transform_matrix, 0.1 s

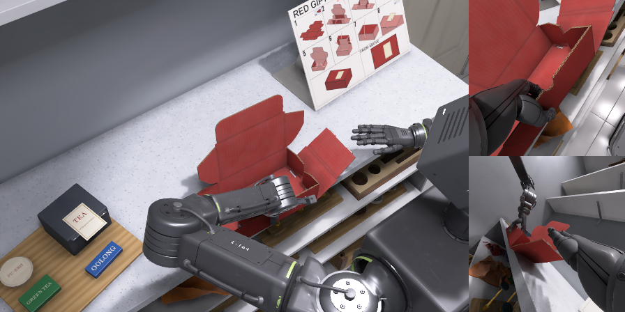R 404 -262 905, 33 63 -71, 33 62 71, 24, tips 47 86 63, 23 120 81, 3 126 89, -15 122 82, -34 103 72. L 411 55 874, -23 7 -97, -92 31 24, 31, tips 18 -37 102, 17 -79 106, 3 -81 105, -10 -81 102, -23 -80 90. Base. Camera -92 536 2021, 49 -36 -79, -59 -81 1
right matrix: -0.883 0.333 0.332 0.404 0.470 0.623 0.625 -0.262 0.002 0.708 -0.706 0.905; gripper: 0.024; thumb: 0.047 0.086 0.063; index: 0.023 0.120 0.081; middle: 0.003 0.126 0.089; ring: -0.015 0.122 0.082; little: -0.034 0.103 0.072
left matrix: -0.317 -0.921 -0.227 0.411 -0.949 0.308 0.071 0.055 0.004 0.238 -0.971 0.874; gripper: 0.031; thumb: 0.018 -0.037 0.102; index: 0.017 -0.079 0.106; middle: 0.003 -0.081 0.105; ring: -0.010 -0.081 0.102; little: -0.023 -0.080 0.090
base: 0.000 0.000 0.000

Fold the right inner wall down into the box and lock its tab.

right matrix: -0.883 0.334 0.331 0.405 0.470 0.624 0.624 -0.262 0.002 0.706 -0.708 0.904; gripper: 0.045; thumb: 0.062 0.039 0.093; index: 0.019 0.101 0.099; middle: 0.003 0.106 0.102; ring: -0.013 0.109 0.093; little: -0.032 0.100 0.076
left matrix: -0.315 -0.912 -0.263 0.410 -0.949 0.303 0.087 0.057 0.000 0.277 -0.961 0.864; gripper: 0.028; thumb: 0.018 -0.042 0.100; index: 0.017 -0.081 0.106; middle: 0.004 -0.084 0.105; little: -0.023 -0.082 0.089
